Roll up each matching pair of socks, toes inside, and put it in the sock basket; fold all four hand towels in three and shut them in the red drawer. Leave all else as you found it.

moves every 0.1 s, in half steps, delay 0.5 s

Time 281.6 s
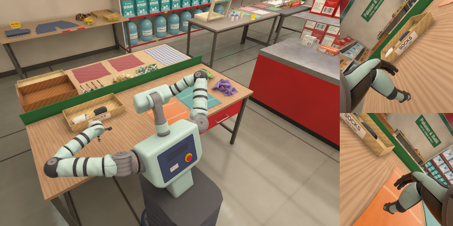C540 R473745547495599509444490582050t513508604i518570605m503570605e552666526 L387746475494600508563510423059t513497605i518425606m504425605e373702384

B448452494
B448452494
B449452494
B449452494
B450453494
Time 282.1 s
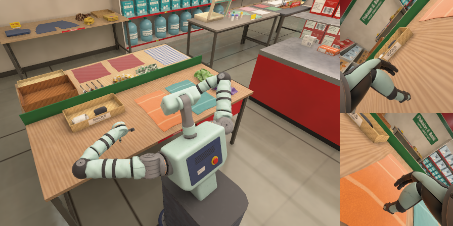C540 R510745543495599509445490583050t513508604i518570605m503570605e586666521 L422746473494599508562510422059t513497605i518425606m504425605e405702383

B452455495
B454457495
B457460495
L499498497 B460463495
B464466496
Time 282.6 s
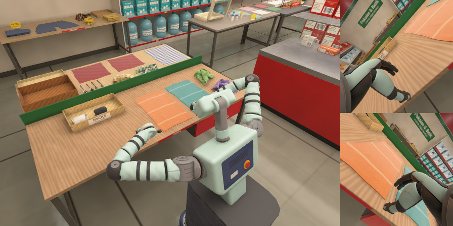C540 R552746539495599509447490584050t513508604i518570605m503570605e627666515 L462746471494599508560510421059t513497605i518425606m504425605e443702381

B469470496
B473474497
B478479498
B483484498
B489489498
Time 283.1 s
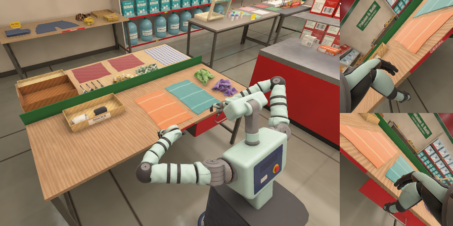C540 R587745534495599509449490585050t513508604i518570605m503570605e663666508 L496746467494599508559510420059t513497605i518425606m504425605e476702378

B494495499
hold
hold
hold
hold
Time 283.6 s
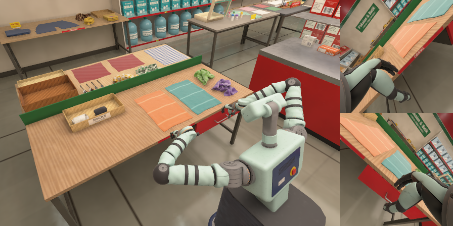C540 R606745531495599509450490586050t513508604i518570605m503570605e683666504 L514746466494599508558510419059t513497605i518425606m504425605e495702376

hold
Lt500501500i500499500
Lt500504500i500496500m500497500
Lt500508500i500491500m500493501
Lt500512499i500488499m500489500
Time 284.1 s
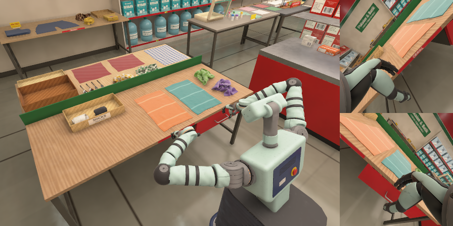C540 R606746531495599509450490586050t513508604i518570605m503570605e685666504 L515746465494600508558510419059t513497605i518425606m504425605e497702376

Lt500510499i500492499m500488500
Lt500507499i500495499
hold
hold
hold
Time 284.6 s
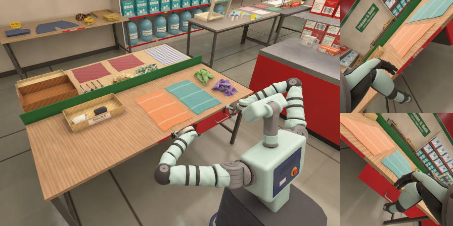C540 R606746531495599509450490586050t513508604i518570605m503570605e685666504 L515746465494599508558510419070t513502605i518418606m503420606e497702376

B503500500
B511501500
B522502500
B534503500
B543504500
B550504500
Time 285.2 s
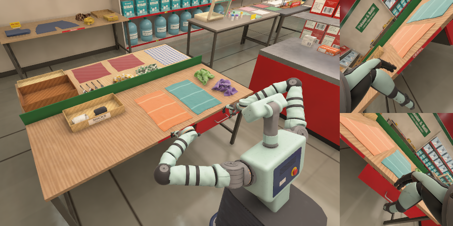C540 R606745531495599509450490586050t513508604i518570605m503570605e685666504 L515746465494599508558510419081t513511603i518412605m503410605e497702376

B555505500
B557505501
B556505501
B552505500
B545504500
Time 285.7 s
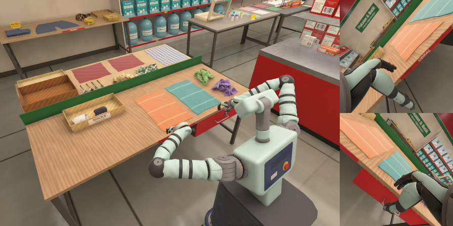C540 R597746542495599509450490586050t513508604i518570605m503570605e675666515 L506746476494600508558510419081t513511603i518412605m503410605e487702387

B537503500
B527502500
B515501500
hold
hold
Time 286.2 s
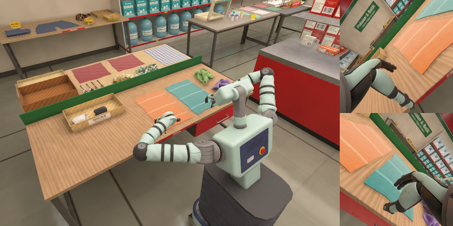C540 R577746565495600509450490586050t513508604i518570605m503570605e656666537 L486746499494600508558510419081t513511603i518412605m503410605e468702409

hold
hold
hold
hold
hold
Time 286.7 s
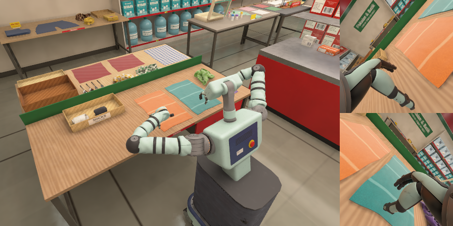C540 R569746574495599509450490586050t513508604i518570605m503570605e648666547 L478746508494600508558510419081t513511603i518412605m503410605e460701418

hold
R503496499
R505492503500502500500
R514484512502508501500
R523472520504512505500e516492491
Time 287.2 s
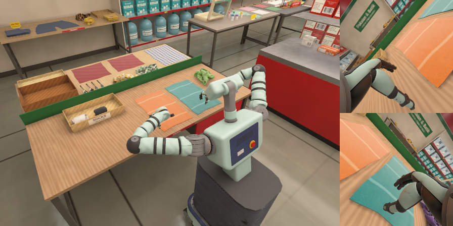C540 R569746574495599509450490586050t513508604i518570605m503570605e648666547 L478746508494600508558510419081t513511603i518412605m503410605e460702419

R533464527506516506500e526488486
R542454531504522508500e533490484
R551448535503526509500e542492480
R559446535501530513500e548496479
R562448530499532516500e552502477
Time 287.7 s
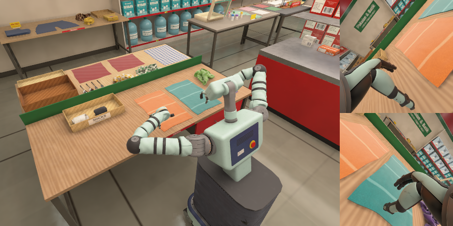C540 R570744575495599510452489587050t513508604i518570605m503570605e649666546 L478746508494600508558510419081t513511603i518412605m503410605e460702418

R562452525495534518500e553510478
R558458518490534522500e556522482
R552468509488530525500e556530485
R543480500482526526500e549542492
R529494496478522526500e539554503
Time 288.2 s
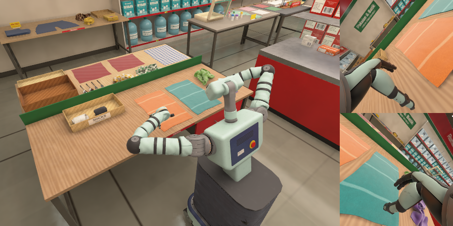C540 R582732584488598514473483595050t513508604i518570605m503570605e662664541 L478746508494599508558510419081t513511603i518412605m503410605e460702418

R515512496477516523500e529566515
R497532493480506518500e515578527
R477550492483496510500e496588541
R450560485485484504500e470592555
R420564475488476497500e445592564
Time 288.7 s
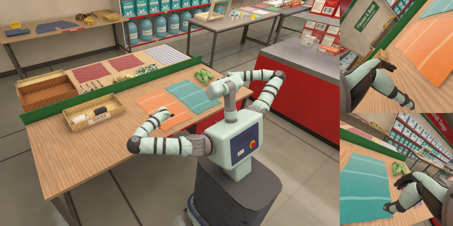C540 R596723589469595508504492600050t513508604i518570605m503570605e679673537 L478746508494599508558510419081t513511603i518412605m503410605e460702418

R400558462493470493500e421574567
R388548448498464489500e406556564
R385536439506460485500e393536558
R391524433511458483500e388516547
R403514429514460483500e389500536
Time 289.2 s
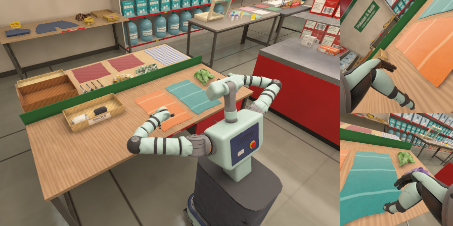C540 R591734587457590491505512599050t513508604i518570605m503570605e680695546 L478746508494599508558510419081t513511603i518412605m503410605e460702419

R418510432518462481500e396488526
R431504441521466483500e407480517
R446502451520472485500e417476509 L501498498
R459500460519476486500e430476503
R470498470517480490500e445480499
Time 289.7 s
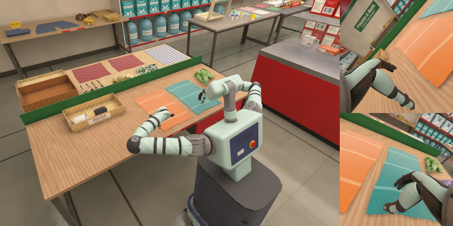C540 R561747572475595480473513595050t513508604i518570605m503570605e654707562 L478746508494599508558510419081t513511603i518412605m503410605e460702418

R481496478513486492500
R490496486506492494500
hold
hold
R501498498502500501500t500501500i500498500m500499500 L513498506t500495501i500501500m500501500
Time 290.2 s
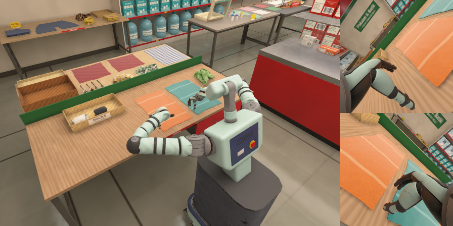C540 R544749558495600494447503585050t513508604i518570605m503570605e630701565 L478746508494600508558510419081t513511603i518412605m503410605e460702418

R501502498i500499500m500500501 L523502513498500499500t500489502i500507501m500507500
R501506498t501509500i500494500m500497500 L531508521497500498500t500484501i500512500m500512500
R500510500t500502500i500498500m500498500 L538512526495500497500t500487501m500512500
R498516499t500506500i500496500m500497500 L540518530495500497500t500490500m500512500
R499522497t501516497i500489499m500493499 L539526529495500497500t500490500i500506499m500512500
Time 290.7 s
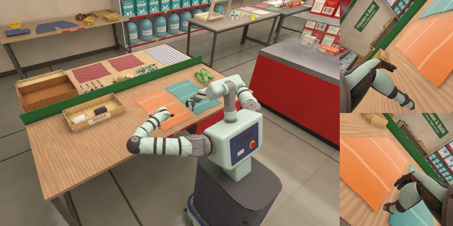C540 R541749555500600499442501581050t513508604i518570605m503570605e624699565 L478746508494599508558510419081t513511603i518412605m503410605e460702418

R499526497t500502500i500498500m500499500 L534532525497500498500t500496500m500511500
R497526498t500497500i500502500m500499500 L528534519497500498500t500496500i500506501m500505500
R497530498e488510499 L520536513497500498500t500497500i500505500m500504500
R499532497e487504498 L514538512497500498500t500498500i500502500m500501500
R499526497e491508499 L509534508t501488498i500508499m500505499
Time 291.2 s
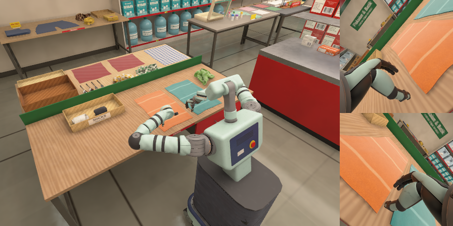C540 R541752555500600500442500581042t513513605i518566605m503568605e623700565 L486750514497600505558506419058t513494605i518425605m503423605e460706430

R499518497 L507524504499500497500t500500499i500501500m500501500
R499508497 L504510501t500501500i500501500
R501500498
L501498498m500499500
hold
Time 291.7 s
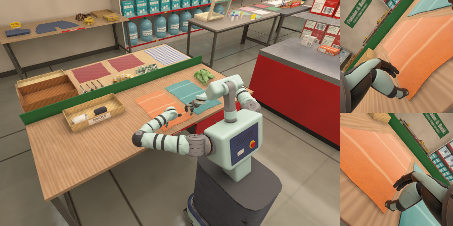C540 R540761554500600500442500581039t513514604i518565605m503566605e621703565 L492760520499600501558501419042t513488605i518433605m504434605e462713440

hold
hold
hold
L502496501
hold
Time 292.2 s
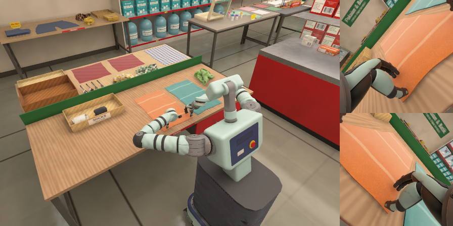C540 R539764554500600500442500581040t513513604i518566605m503566605e621704565 L493764521500600500558500419040t513487605i518435605m504435605e463716440

hold
L501496498
hold
R501500498 L501498498
R501502498 L501504498
R501506498 L500508500
R500508500 L500510500
R500506500 L500510500
R501502498 L499510502
R501502498 L499510502
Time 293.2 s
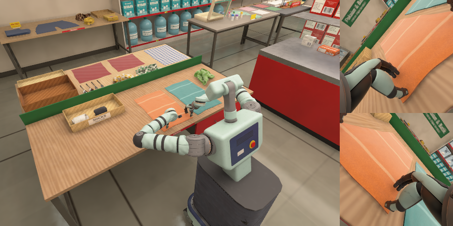C540 R539764554500600500442500581040t513513604i518566605m503566605e621704565 L493764521500600500558500419040t513487605i518435605m504434605e463716440

R501502498 L502508501
L501510498
R500500500 L501508498
L500506500i500499500
R500500500 L500504500m500499501
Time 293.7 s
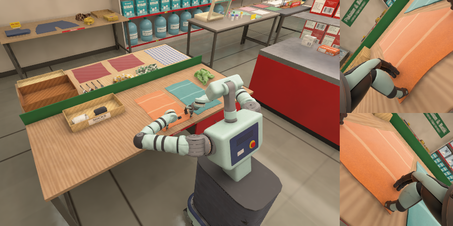C540 R539766554500600500442500581040t513513604i518566605m503566605e620706565 L493767521500600500558500419040t513487605i518435605m504435605e463718441

Lm500498501
Lt500498500i501498501
hold
Lm500497501
Lt500498499i500497500
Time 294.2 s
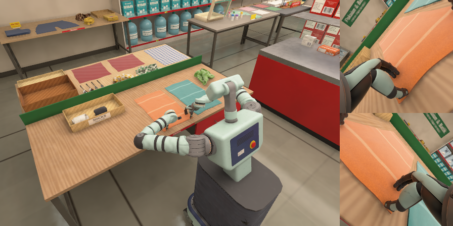C540 R539767554500600500442500581040t513513604i518566605m503566605e620706565 L493768522500600500558500419040t513488605i517435605m503435605e464719441

R500500500t500505500i500495500m500495500 Lt500494500i500506500m500504501
L501502498m500505500
Lm500505500
R501500498t500504500i500496500m500495500 Lt500495500i500507500m500506500
Rt500504500i500496500m500495500 Lt500495500i500507500m500505500
Ri500496500 Lt500495500i500507500m500505500
Rt500504500i500496500m500495500 Lt500495500i500508500m500505500
Rt500504500i500496500m500495500 Lt500495500i500508499m500505500
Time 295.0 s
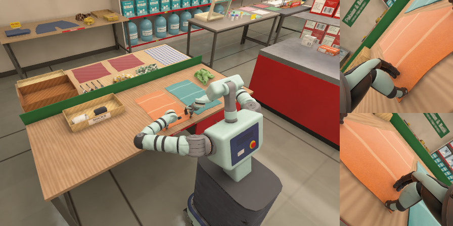C540 R539767554500600500442500581035t513516604i518563605m503563605e620707565 L492768522500600501558501419035t513485605i518438606m504437606e463719441

R501502498t500504500i500496500 Lt500494500i500509499m500505500
Rt500505500i500496500m500495500 Lt500494500i500509499m500505500
R501500498t500505500i500496500m500495500 L503502499t500494500m500505500
Rt500505500i500495500 Lt500494499i500507499m500505500
Rt500505500i500495500m500495500 L501504498t500493499i500507499m500505500
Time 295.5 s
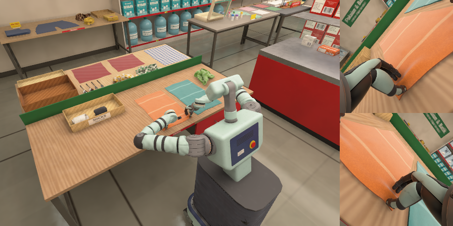C540 R539767554500600500442500581025t513520605i518558605m503557605e620706565 L492767522500600501558501419022t513479605i518445606m504444605e463718441

Rt500505500i500495500m500495500 Lt500493499m500505500
Rt500506500i500495500m500495500 Lt500498499i500506498m500505500
Rt499506500i500495500m500495500 Li500502499m500506499
R501502498t499507500i500494500m500495500 Lt501485495i499509496m500505497
Rt500508499i500494499m500494499 Lt503472489i497516492m500507495
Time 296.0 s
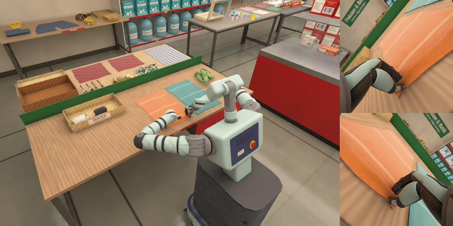C540 R539767554500600500442500581014t513525605i518552605m503551605e620706565 L492767522500600500558500419008t513474605i518455606m504452605e464718441

Rt500504498i500492498m500493499 Lt504464483i497522488m500509494
R501502498t500503498i500496499m500493499
R501500498t501518494i499490496m501496497
Rt503531488i498483492m501493495 Li497522488
R501502498t504539481i497478488m501491493
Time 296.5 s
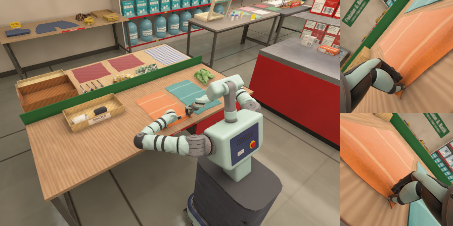C540 R539767554500600500442500581005t513529606i518547606m503546606e620706565 L492768522500600500558500419004t513474605i518457605m504456605e464718441

hold
hold
hold
hold
hold
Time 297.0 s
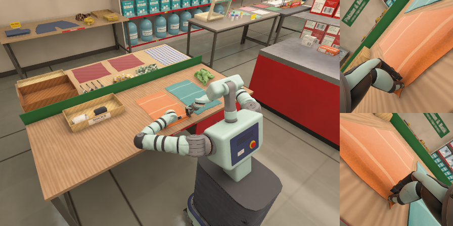C540 R539767554500600500442500581000t513530605i518544606m503543606e620706565 L493768522500600500558500419000t512470605i518458605m501457604e464719441

hold
L501504498
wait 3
L501502498
hold
L501504498
R501500498
hold
L501502498
hold
hold
R500502500 L501504498
hold
Li497522488
hold
Lt505467483
hold
R501498498 L502500497
R502490497497500498500 L503492495497500498500
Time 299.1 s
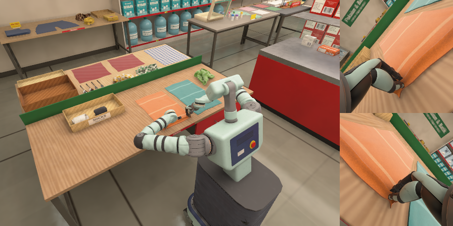C540 R539767554500600500442500581000t514532605i519544606m506544606e620706565 L493768522500600500558500419000t512471605i518458605m501457604e464719441

R504480493495500497500 L506482492495500497500
R508470491494500494500 L509468487493500496500
R511464488493500493500 L512460482492500494500
R511462483490500493500 L513460480488500492500
R513462480488500492500 L515462478487500494500
R515464478487500491500 L516464477488500492500
R516466477487500491500 L517466475487500491500
R520468475488500492500 L519466472487500491500i497523488
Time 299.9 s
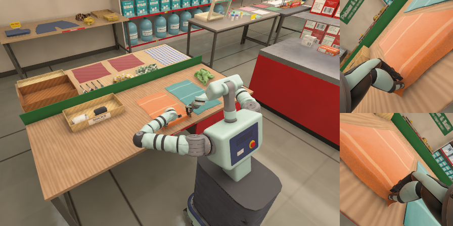C540 R540763553503600496442505581000t514532605i519544606m507544606e620704565 L494763520503600496558495419000t512470605i518458605m501457604e463716441

R522468471488500492500 L520468470487500491500
R524470468487500491500 L523470470487500491500t505466483m503509496
R524474468488500489500 L524474468488500492500
R521478469490500490500 L521476469488500492500
R519482472492500494500 L520480475490500493500m499509495
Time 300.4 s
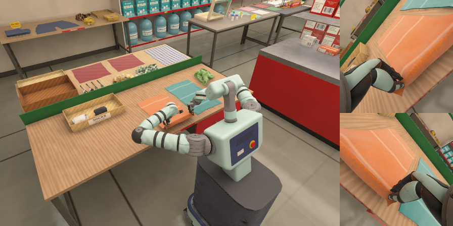C540 R544754547511598485443518580000t514532605i519544606m507543606e621697565 L498754513511598485557482420000t512471605i518458605m501457604e462707441

R516486477493500496500 L516486480493500496500
R512490486495500497500 L509492487495500497500
L504496493
R501498498
hold
